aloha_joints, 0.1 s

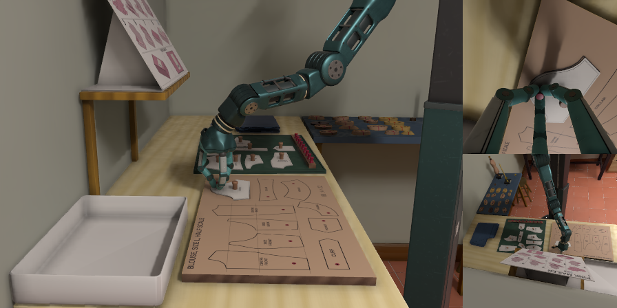R joints -60 34 49 -31 -54 -128, 380 436 35, 0 0 -100, -94 -35 0, 4, tips 0 -10 151, 8 5 151, -10 6 151. Torso joints 766. Base. Camera -304 1450 455, 52 -81 -27, -84 -54 0
[-1.053, 0.585, 0.852, -0.537, -0.940, -2.230, 0.03, 0.000, -0.010, 0.151, 0.008, 0.005, 0.151, -0.010, 0.006, 0.151, 0.766, 0.000, 0.000, 0.000]

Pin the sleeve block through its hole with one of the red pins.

[-1.053, 0.586, 0.850, -0.537, -0.939, -2.230, 0.03, 0.000, -0.011, 0.151, 0.009, 0.005, 0.151, -0.011, 0.006, 0.151, 0.767, 0.000, 0.000, 0.000]
